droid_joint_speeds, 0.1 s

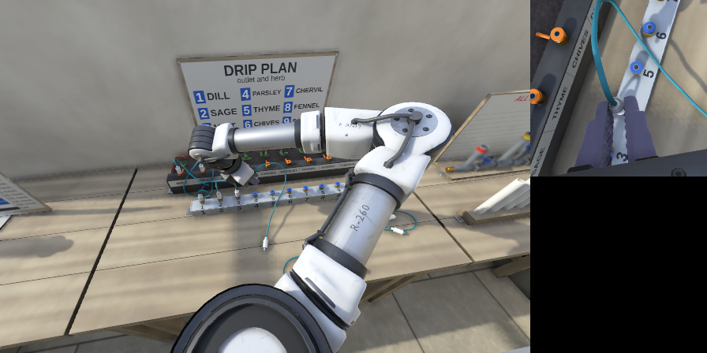R joints 56 112 -91 128 -97 96 -48, 665 -39 125, 25 -45 -85, -87 -50 1, 12. Torso joints 582. Base. Head -9 46. Camera 249 -12 574, 68 -11 -72, -15 -99 0

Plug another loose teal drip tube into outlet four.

[-0.19, -0.12, -0.35, -0.05, -0.27, -0.04, 0.16, 1.00, 0.001, 0.000, 0.000, 0.00, 0.00, 0.00]
